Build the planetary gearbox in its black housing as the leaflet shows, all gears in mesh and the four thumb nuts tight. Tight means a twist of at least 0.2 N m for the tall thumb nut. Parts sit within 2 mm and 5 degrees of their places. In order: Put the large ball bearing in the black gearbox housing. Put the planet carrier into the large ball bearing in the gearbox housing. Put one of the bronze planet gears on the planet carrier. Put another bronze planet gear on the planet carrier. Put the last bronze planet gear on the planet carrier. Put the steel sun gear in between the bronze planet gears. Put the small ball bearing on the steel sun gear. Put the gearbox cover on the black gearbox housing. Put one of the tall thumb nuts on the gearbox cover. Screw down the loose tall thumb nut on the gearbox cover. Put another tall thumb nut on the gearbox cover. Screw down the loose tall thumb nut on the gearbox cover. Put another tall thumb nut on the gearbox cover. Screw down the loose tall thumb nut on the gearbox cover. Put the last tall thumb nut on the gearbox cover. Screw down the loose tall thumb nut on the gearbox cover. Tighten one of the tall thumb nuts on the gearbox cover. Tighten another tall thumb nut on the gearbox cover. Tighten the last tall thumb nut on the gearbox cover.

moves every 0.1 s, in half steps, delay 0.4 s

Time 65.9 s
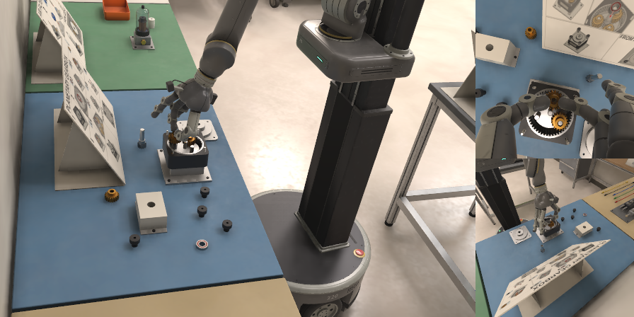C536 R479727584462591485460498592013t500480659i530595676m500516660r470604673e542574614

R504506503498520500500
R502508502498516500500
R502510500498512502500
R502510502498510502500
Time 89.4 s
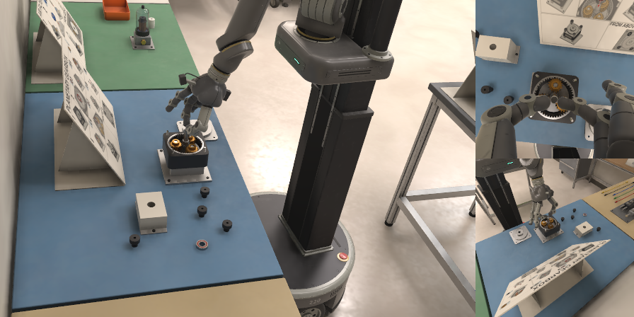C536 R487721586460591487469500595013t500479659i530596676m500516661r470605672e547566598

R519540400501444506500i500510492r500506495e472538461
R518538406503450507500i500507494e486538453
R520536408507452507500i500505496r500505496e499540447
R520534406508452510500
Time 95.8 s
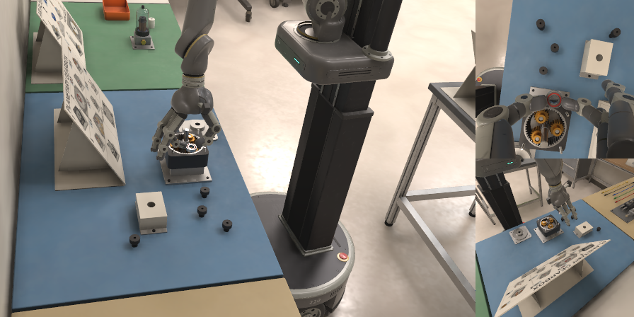C536 R491722566505597474406496465023t500475658i530595676m500522660r470595676e505580642

R495520517e492510509
Re498504502
R500500502500500500500
hold
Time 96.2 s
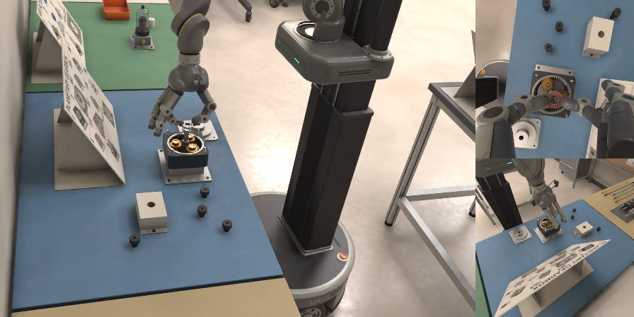C536 R487719584505596474406496465023t500475658i530595676m500522660r470595676e508577660

R500500500
hold
hold
hold
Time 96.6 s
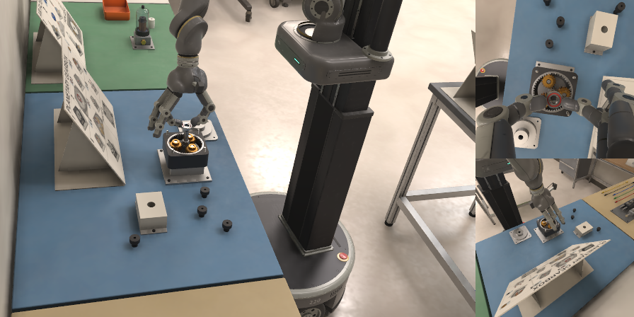C536 R487721586506596474406496465023t500475658i530595676m500522660r470595676e507578662

hold
R500504500
R502508500
R502510500
R502512500
R502512500
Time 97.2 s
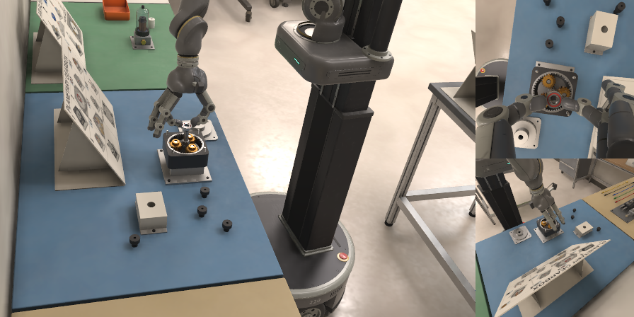C536 R487721585506596474406496465023t500475658i530595676m500522660r470595676e507578662

R502510500
R500510500
R500510500
R500510500
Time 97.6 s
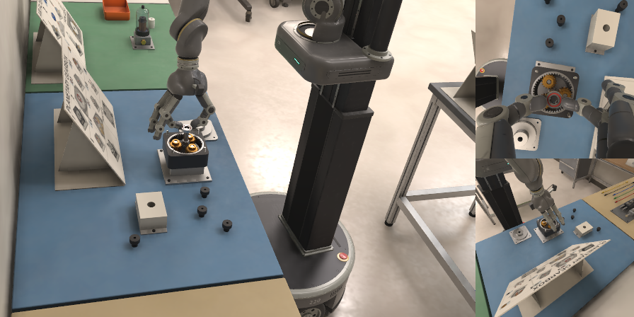C536 R487723586506596474406496465023t500475658i530595676m500522660r470595676e506579661

R500512502
R500512502
R500510500
R500510498
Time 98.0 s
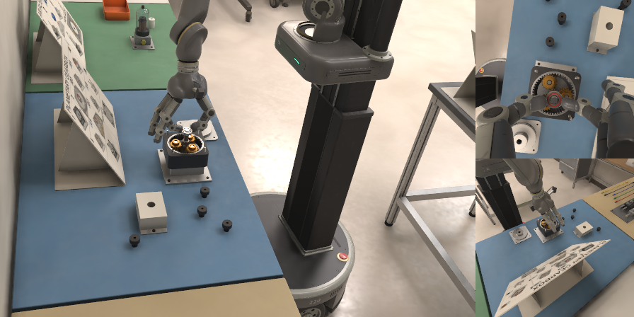C536 R487726586506596474406497465023t500475658i530595676m500522660r470595676e505581660

R500510500
R500510500
R500510500
R500512500
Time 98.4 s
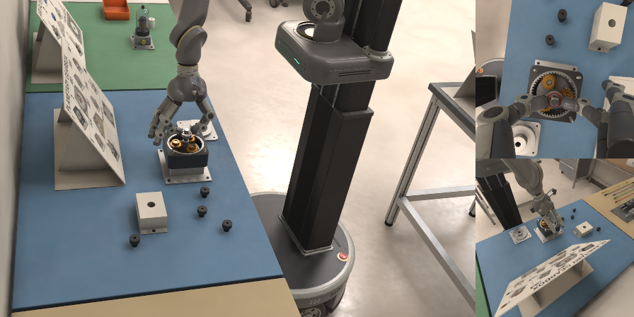C536 R487728586506596474406497465023t500475658i530595676m500522660r470595676e504582658

R500510500
hold
hold
R500502500m500488495r500500501
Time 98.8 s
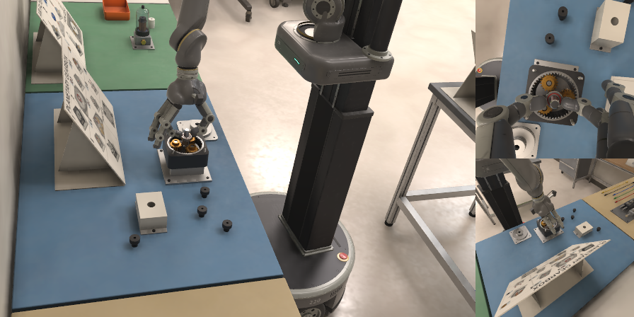C536 R487731586506596474406497465023t500475658i530595676m500522660r470595676e502584657

R500504500t500504498m500494498
Rt500499500m500501500r500499500
R500498500t500498501m500501500r500499500
R500480500t500496501m500503500
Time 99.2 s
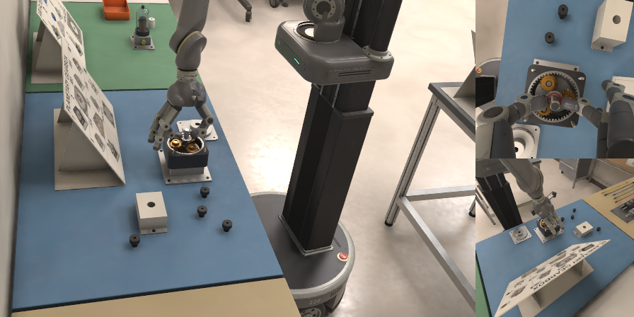C536 R487732586506596474406496465023t500475658i530595676m500522660r470595676e502584656

R502458502t500494500i500504498m500506500r500505498
R501444506502502502500t500489500i500516491m500512500r500516492
R500446510501506506500i500522486r500517491
R500470514500508510500i500522486r500516490
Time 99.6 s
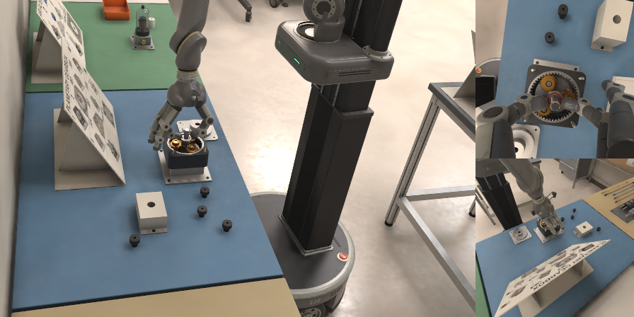C536 R487732586506596474406496465024t500474658i530595676m500522660r470594676e502584656

R501494520500510510500i500515489r500516489
R500504522502512511500i500509493r500513490
R500502522502512513500r500509493e530468455
R502504523502510513500i500505496r500503497e534468443
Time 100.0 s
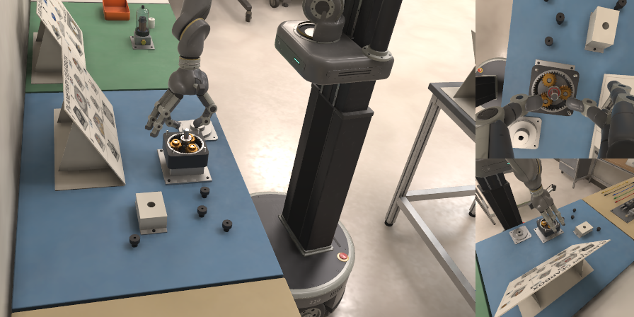C536 R487721587503597475406494467043t500466658i530608670m500532660r470606670e509576659

R502504523502510513500r500504496e542468424
R501502520502510511500i500502498r500503497
R501504518503510509500i500501499r500504496
R499506518501510508500
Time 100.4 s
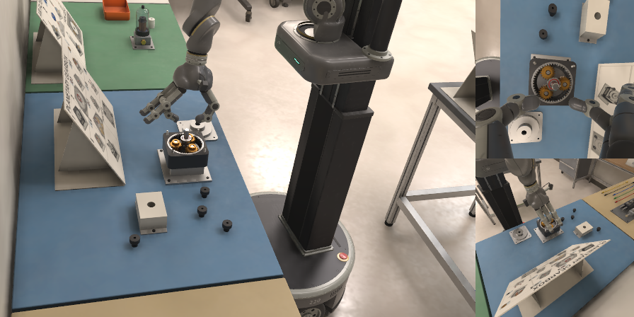C536 R487721591492597476404486475049t500463658i530621660m500535660r470621660e516568652

R497508518501510508500
R497508518503510509500r500505496e525500435
R497508518503510509500e519504447
R497508520503510509500r500503497e516506452
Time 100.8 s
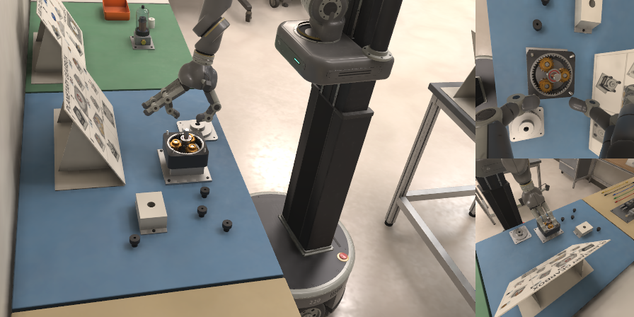C536 R487722596483596478404479482049t500463659i530624657m500535660r470621660e524563636

R499508520503510509500
R499512526503512507500
R499528551504522503500
R504540572500532498500
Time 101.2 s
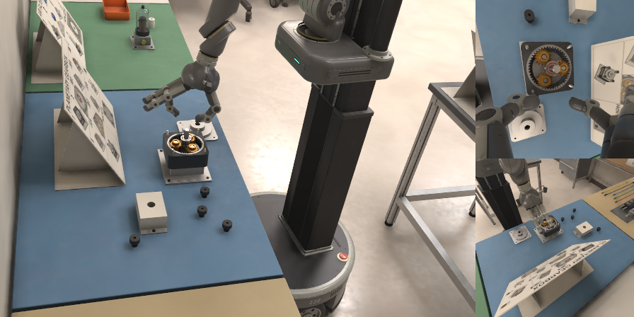C536 R486724601475595480404473490049t500463659i530625657m500535660r470625657e530564620

R513542579492530486500e445528525
R522538581486524477500e434524564
R529534578482518475500e433524584
R530532572480512474500e436528588
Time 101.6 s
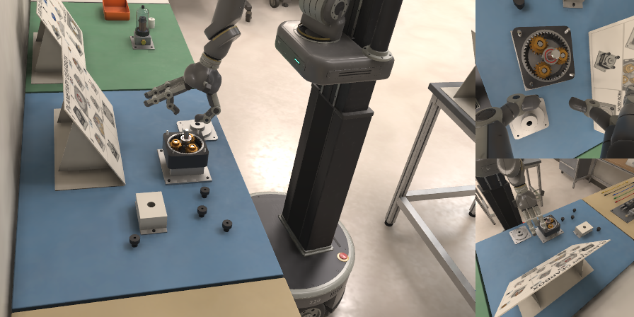C536 R486729610470594485405470503049t500463659i530625657m500535660r470625656e527568614

R528534560480508476500e442536579
R521538542485504483500e449542562
R512534522492502490500e461536540
R505518507e481520517
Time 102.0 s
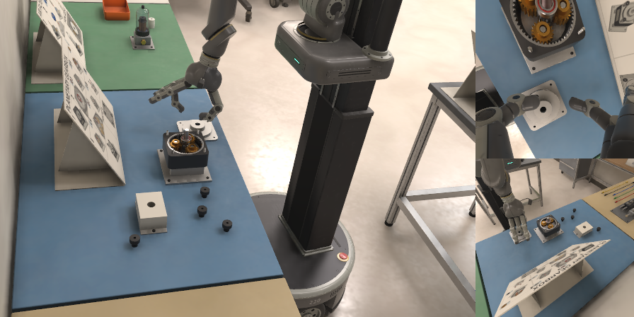C536 R490736625480596481404484521049t500463659i530625657m500535660r470625656e516572625

hold
R500500500
hold
hold
